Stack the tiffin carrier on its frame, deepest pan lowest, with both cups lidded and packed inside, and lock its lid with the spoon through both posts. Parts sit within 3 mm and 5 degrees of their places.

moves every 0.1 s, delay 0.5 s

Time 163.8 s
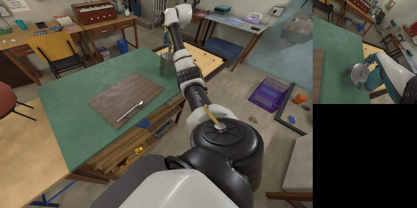C552 R514586433500600502475498597053t515514624i523582626m506580625r490540566l478539560e533579341

R471508461499494500500m500499500
R471508461499494500500t500506499i500495499m500497499r500500499l500500499
R472508462500494501500t500503499i500498499r499500500l501500500
R472508462500495501500t499500500i500501500m500499500r500500501
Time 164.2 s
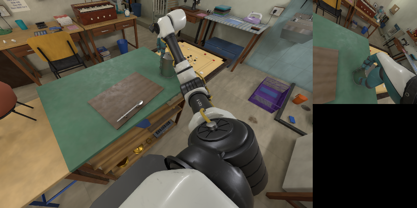C552 R503590419499600502468498595029t515525624i523568626m506570625r490540566l478539560e539589336

R472508462500495501500t500498501i500502501r500500501
R471508461500494500500
R471508462500494500500
R472508462500494500500
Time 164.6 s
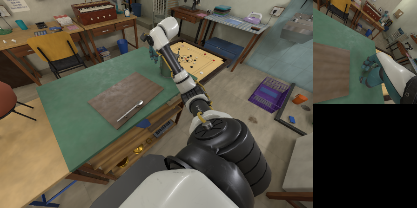C552 R493593405499600502461498592021t515530624i523564625m506566625r490540565l479539559e540596331

R473509462500494500500
R476512461500493500500
R479515461500491500500
R483519461500489500500
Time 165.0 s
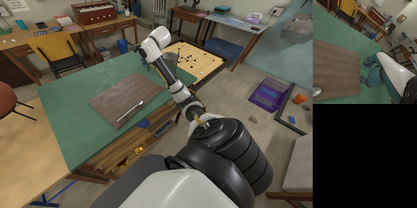C552 R482597391498600503455497589024t515527625i523566626m506566625r490540566l479539560e533605326

R486522461500487500500
R488525461500486501500
R489528461501485501500
R490537464501486501500
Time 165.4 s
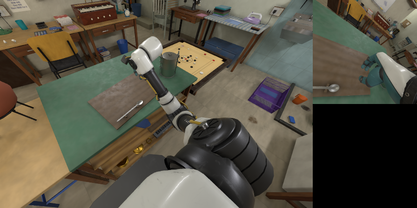C552 R473602377498600503447496584024t515527625i523566626m506566625r490540566l479539560e524614317

R491544469500489500500
R493541477500492500500
R495531485500495500500
R498516493
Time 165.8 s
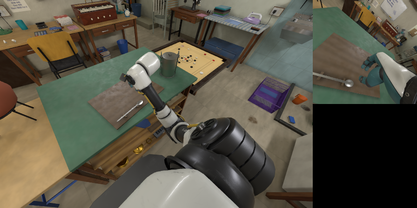C552 R468612362497600504432495573024t515528625i523566626m506566625r490540566l479539560e523623304

hold
hold
hold
hold
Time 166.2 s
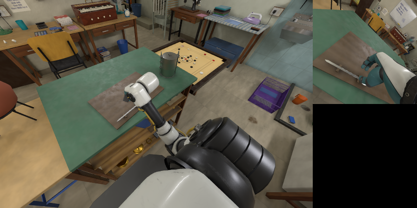C552 R465627353496600504424495565024t515527625i523566626m506566625r490540566l479539560e524630289

hold
R499499499
R498499500
hold
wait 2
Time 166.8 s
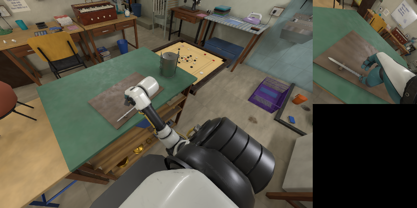C552 R465629353496600503424495564024t515527625i523566626m506566625r490540566l479539560e525630288

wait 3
R500512499
R501523500
R501525499
R500516499
R500509499
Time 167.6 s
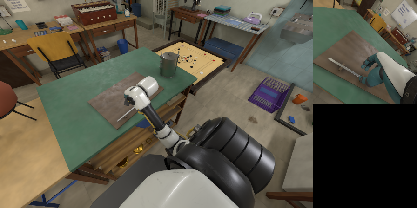C552 R465629353496600503424495564024t515527625i523566626m506566625r490540566l479539560e524630288

R500505499
R500502499
hold
hold
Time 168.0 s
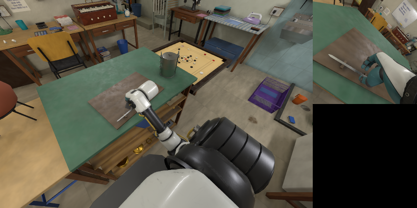C552 R465637353496600503424495564024t515527625i523566626m506566625r490540566l479539560e527631284

hold
Rt500507499i500494499m500495500
hold
Rt500506500i500494500m500495500
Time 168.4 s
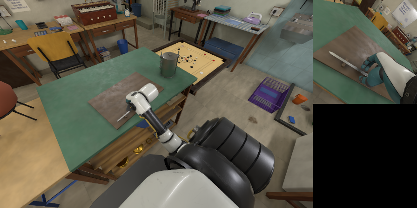C552 R465639353496600503424495564024t515527625i523566626m506566625r490540566l479539560e528631283

Rt500503500i500496500m500495500
Rt500503500i500496500m500495500
Rt500504500i500495500m500495500
Rt500504500i500495500m500495500
Rt500499500m500500499
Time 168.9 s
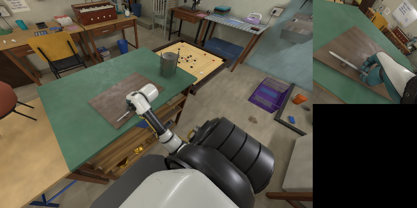C552 R465639353496600503424495564012t515534624i524561625m506561625r490540566l479539560e528631283

Rt500505498i499499499m500498498r500500499l500500499
Rr500500497l500500498
Rt500507498i500499499m500498500l500500497
Ri500497499r500500497
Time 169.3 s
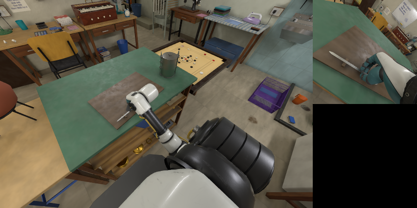C552 R465639353496600503424495564006t515536625i524556626m506556626r490540566l479539560e528631283

Rl500501498
Rm500497499r500501498
hold
R499497499
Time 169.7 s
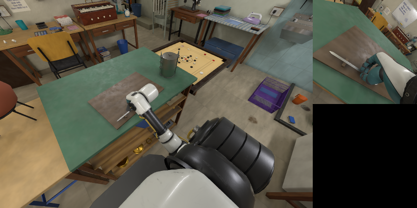C552 R465639353496600503424495564005t515536624i523556625m506556625r490540564l479539558e528631283

R499490499
R499483499
R500480499
R500483499
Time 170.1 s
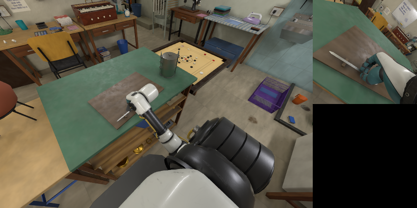C552 R465639353496600503424495564005t515536624i524556625m507556626r490541562l479540556e528631283

R499489499
R499494499
Rt501505499r500501499l500500499
hold
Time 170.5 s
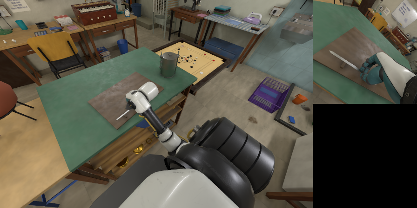C552 R465635353496600504424495564005t515536624i524556625m507556626r490541561l479540556e527631285

hold
B501498496
B505492486
B510483471
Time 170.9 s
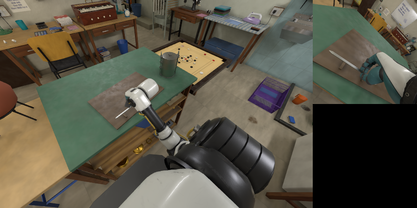C552 R465632353496600503424495564005t515536624i524556625m507556626r490541561l478540555e526630286

B515474456
B519465443
B522460434
B523457429
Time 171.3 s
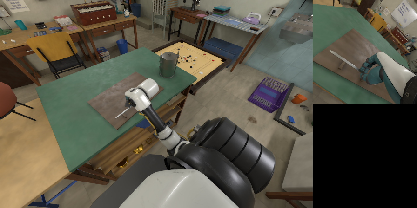C552 R465632354496600504424495564005t515536625i524556625m507556626r490542561l478540555e527630288

B524455427
B523456427
B521459432
B519464441
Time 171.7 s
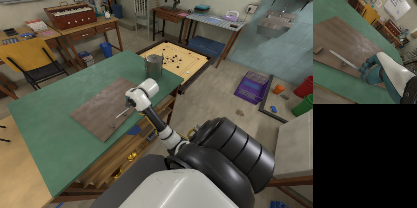C552 R465632354496600503424495564005t515536625i524556625m507556626r490542561l478540555e527630287

B516472454
B511480466
B506490482
hold
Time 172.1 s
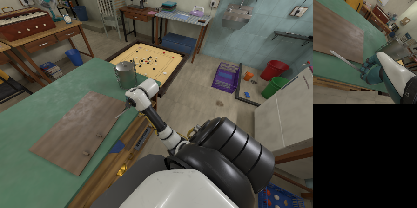C552 R465632353496600503424495564005t515536625i524556625m507556626r490542561l478540555e527630286

hold
hold
hold
hold
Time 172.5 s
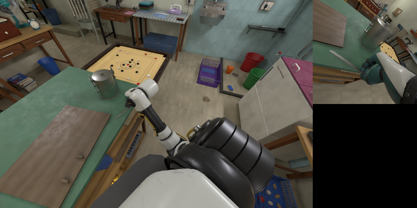C552 R465632352496600503424495564005t515536625i524556625m507556626r490542561l478540555e525630284

hold
hold
hold
R499489502
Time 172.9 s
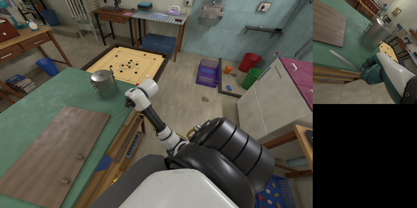C552 R465632354496600504424495564005t515536625i524556625m507556626r490542561l478540555e526630287

R499478508501501499500
R498463518503501498500
R496455526504502496500
R494458533504502495500
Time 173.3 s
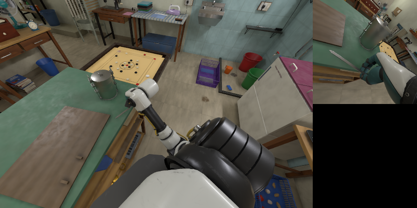C552 R465632353496600503424495564005t515536625i524556625m507556626r490542561l478540555e526630286

R493465538505503495500
R494473540505503495500
R495475541506503495500
R495476540506503495500
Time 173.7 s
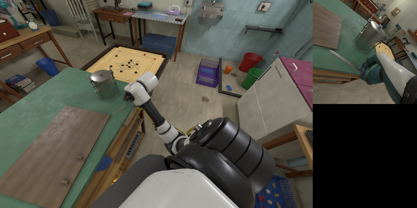C552 R464621360499600506424495565005t515536625i524556625m507556626r490542561l478540555e521627296

R494476540506503495500
R494476540506503495500
R494476540506503495500
R494476540506503495500
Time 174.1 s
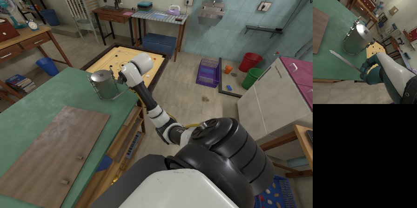C552 R463610375506599512427496568005t515536625i524556625m507556626r490542560l478540555e511618309

R494476540506503495500
R494476540506503495500
R494476539506503496500
R494478536506503496500
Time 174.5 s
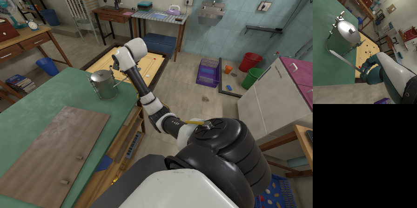C552 R461601391513597518429496570005t515536625i524556625m507556626r490542560l478540555e502609318

R495481531506502496500
R496486522
R497490514503501498500
R499494506
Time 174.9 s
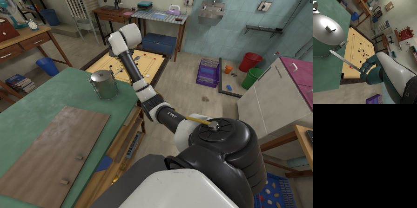C552 R459593408520595524432496573005t515536625i524556625m507556626r490542560l478540555e495596325

hold
hold
Rt501506499i500498500
hold
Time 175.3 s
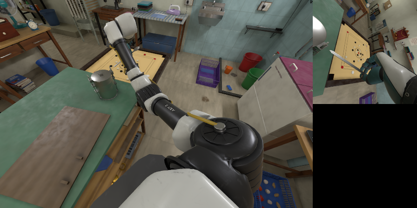C552 R458587418525593528433495574005t515536625i524556625m507556626r490542560l478540555e491587329

hold
hold
hold
hold
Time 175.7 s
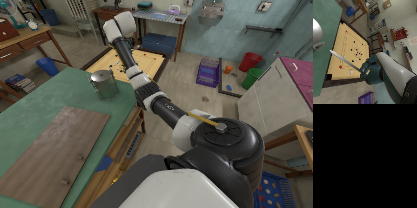C552 R458587418525593528433495574005t516536625i524556626m507556626r490542560l478540555e490587329

hold
hold
R500498498
hold
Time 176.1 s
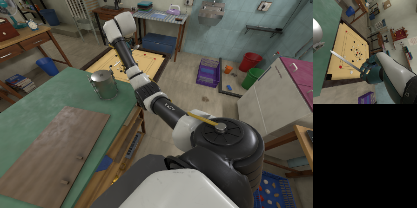C552 R458587418525593528433495574005t516537625i524556626m507556626r490542560l478540555e490587329

hold
R500498497
R498499496
R496500494
R494501493500499500500
R493502492
R492502491500498500500
R493502492
R495501493
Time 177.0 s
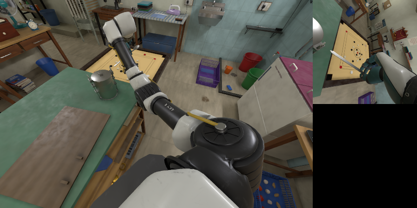C552 R457588418525593528433495574005t516537625i524556626m507556626r490542560l478540555e490588328

R496500494
R496500495
R496500496
R497501496499500501500
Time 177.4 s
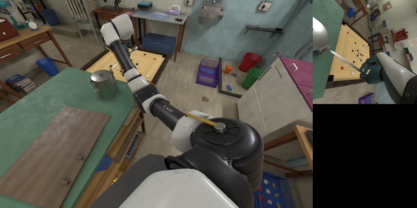C552 R454589415524593529432495573005t516537625i524556626m507556626r490542560l478540555e489589327

R500503498498500503500
R502506499495500506500
R503509500493500509500
R502512500492500510500
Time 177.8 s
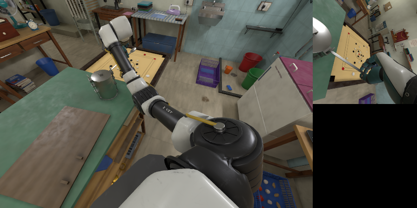C552 R453590414524593529432495573005t516537625i524556626m507556626r490542560l478540555e488590325

R502513500491500511500
R501513500491500511500
R501513500491500511500
R501512499492500510500
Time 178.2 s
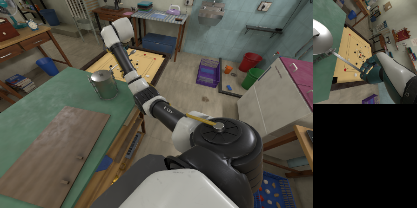C552 R453593414518596523432495573005t516537625i524556626m507556626r490542560l478540555e490591327

R500509498494500508500
R500505498496500506500
hold
hold
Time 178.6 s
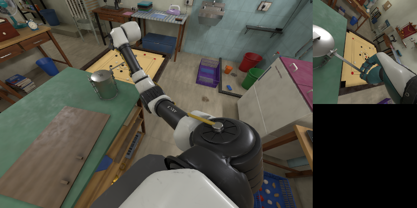C552 R453599414504599512433494574005t516537625i524556626m507556626r490542560l478540555e497592329

hold
hold
hold
hold
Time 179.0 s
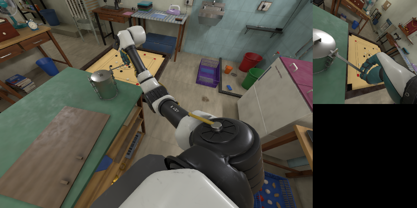C552 R452602413496600505434493574005t516537625i524556626m507556626r490542560l478540555e500593330

R499498497t500506498i499497499m500498500
R496498495
R491498492
R488498489
R485498486
R484498485
R484497485
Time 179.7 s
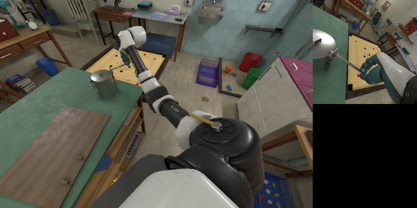C552 R452602413496600505434493574005t516537625i524556626m507556626r490542560l478540555e500593330

R484497485500500499500
R483498485
R483498485
R484498485
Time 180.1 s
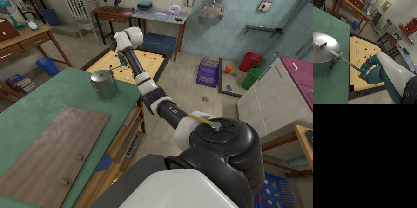C552 R448602409496600505434493574005t516537625i524556626m507556626r490542560l478540555e496595327

R486498487
R490498490t501505498m499497498
R493497493
R497497496
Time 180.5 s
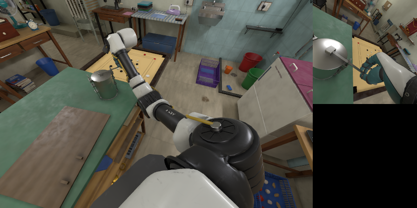C552 R441602404496600505434494574005t516537625i524556626m507556627r490542560l478540555e491596324

hold
R500498498
hold
hold
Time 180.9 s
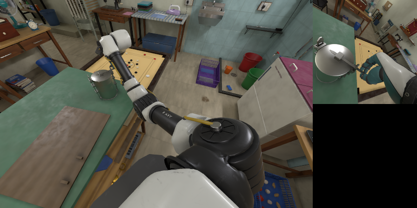C552 R436602400497600505433494574005t516537625i524556626m506556626r490542560l478540555e488596321

Rt500499499i500501500m500501500
hold
Ri500501500
Rt500497500i500501500m500501500
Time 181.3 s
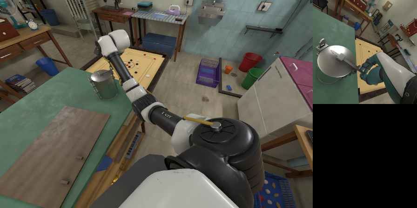C552 R436602400497600505433494574005t516536624i524556626m506556626r490542560l478540555e487596321

Rt499496501
Ri500501500
Ri500501500m500501500
hold
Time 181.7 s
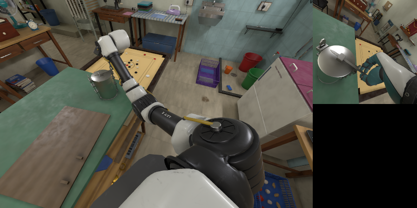C552 R436602400497600505433494574007t516535623i524557626m506557626r490542560l478540555e487596321

Ri500501500m500501500
Ri500501500m500501500
hold
Ri500501500m500501500
Ri500501500
R500496499i500503500m500503500r500499506l501499505
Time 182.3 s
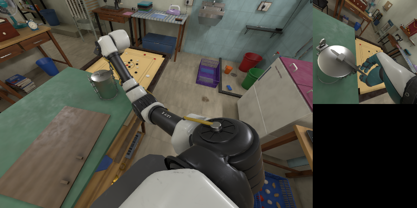C552 R436602400497600505433494574014t515531624i524560626m506559626r490542560l478540555e487596321

R500491499
R504488502500502500500r500498503
R510490506500506500500r500500501l500500501
R519496513500511500500
R527500520500515500500i500500499
R531502523499517500500
R530502523499517500500
R523503518500514500500
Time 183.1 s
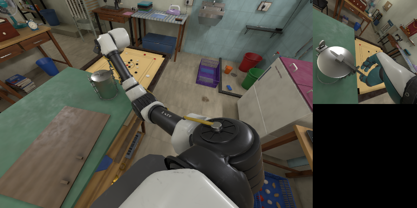C552 R437599401497600505435494575016t515531624i524563626m506562626r490540566l479539559e487595322

R515507511500509500500
R506510503500505500500
R502511499
R500508498
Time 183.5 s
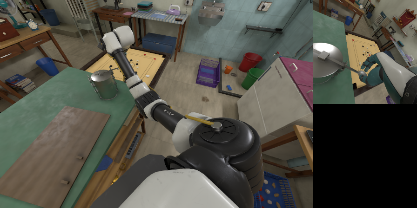C552 R447600408497600505451495587016t515531624i524562625m506562626r490540566l479539560e492594326

hold
hold
R499498498
hold
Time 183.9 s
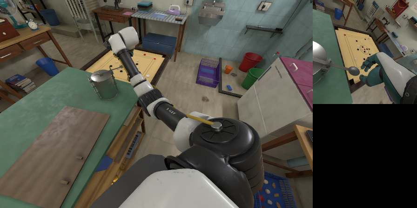C552 R452603413498600505461495592016t515531624i524563625m506562626r490540566l479539560e494595326

hold
hold
hold
hold
hold
